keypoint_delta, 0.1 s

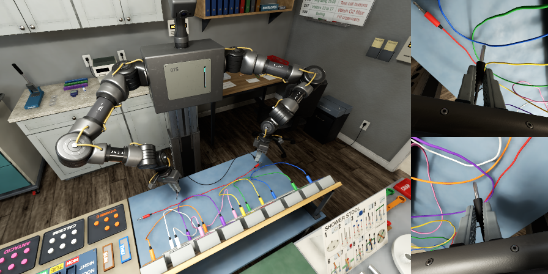R -152 799 563, 31 95 -4, -89 31 34, 12. L 273 770 737, -17 98 -11, -24 -15 -96, 13. Base. Camera 944, -1 64 77, 100 1 0

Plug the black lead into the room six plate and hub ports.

R538490499506496505527491491 L506484478488491485485493459 B500500500
